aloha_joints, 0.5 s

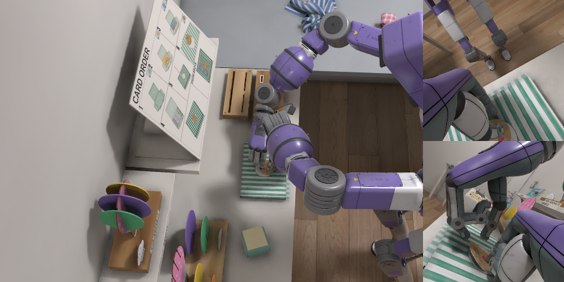R joints 118 34 -118 79 1 33 74, 559 -11 31, 7 45 -89, 13 88 46, 0, tips 21 44 80, 18 47 124, 6 44 74, -10 40 66. L joints 130 13 -113 86 -72 72 72, 515 9 48, 50 5 -87, 86 8 50, 6, tips 15 -32 124, 15 -62 125, 7 -43 74, -10 -40 66. Torso joints 363. Base. Camera 475 878 1596, 14 -52 -84, -99 -11 -9
[2.270, 0.227, -1.976, 1.496, -1.257, 1.255, 1.261, 0.06, 0.015, -0.032, 0.124, 0.015, -0.062, 0.125, 0.007, -0.043, 0.074, -0.010, -0.040, 0.066, 2.061, 0.601, -2.062, 1.381, 0.023, 0.577, 1.298, 0.00, 0.021, 0.044, 0.080, 0.018, 0.047, 0.124, 0.006, 0.044, 0.074, -0.010, 0.040, 0.066, 0.363, 0.000, 0.000, 0.000]

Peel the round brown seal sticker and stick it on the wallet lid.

[2.267, 0.212, -1.977, 1.483, -1.253, 1.246, 1.324, 0.06, 0.015, -0.032, 0.124, 0.015, -0.062, 0.125, 0.007, -0.043, 0.074, -0.010, -0.041, 0.065, 2.051, 0.595, -2.066, 1.371, 0.020, 0.576, 1.294, 0.00, 0.022, 0.044, 0.080, 0.018, 0.044, 0.123, 0.006, 0.044, 0.074, -0.010, 0.040, 0.066, 0.363, 0.000, 0.000, 0.000]
